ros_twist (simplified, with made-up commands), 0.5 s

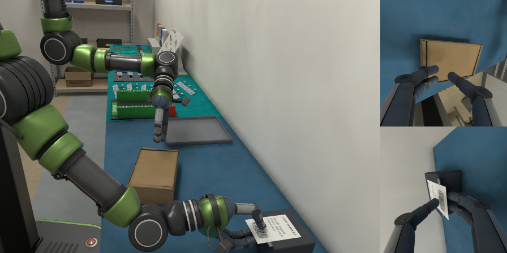R 692 -230 71, 83 26 -50, -47 -14 -87, 16, tips 0 -17 145, 12 16 146, -12 15 146. L 434 59 117, 0 -41 -91, 2 -91 41, 16, tips 0 16 145, 12 -18 146, -12 -17 147. Base. Camera 551 -701 543, -3 89 -45, 100 7 7

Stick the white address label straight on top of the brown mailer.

right_twist: {linear: {x: 0.001, y: -0.002, z: 0.000}, angular: {x: -0.01, y: -0.01, z: 0.02}}
right_gripper: {position: 0.005}
right_thumb: {thumb_x: 0.000, thumb_y: 0.013, thumb_z: 0.000}
right_index: {index_x: 0.000, index_y: -0.009, index_z: 0.000}
right_middle: {middle_x: 0.000, middle_y: -0.013, middle_z: 0.000}
left_twist: {linear: {x: 0.000, y: 0.000, z: 0.000}, angular: {x: 0.00, y: 0.00, z: 0.00}}
left_gripper: {position: 0.014}
left_thumb: {thumb_x: 0.000, thumb_y: 0.002, thumb_z: 0.000}
left_index: {index_x: 0.000, index_y: 0.003, index_z: 0.000}
left_middle: {middle_x: 0.000, middle_y: 0.000, middle_z: -0.001}
cmd_vel: {linear: {x: 0.000, y: 0.000}, angular: {z: 0.000}}
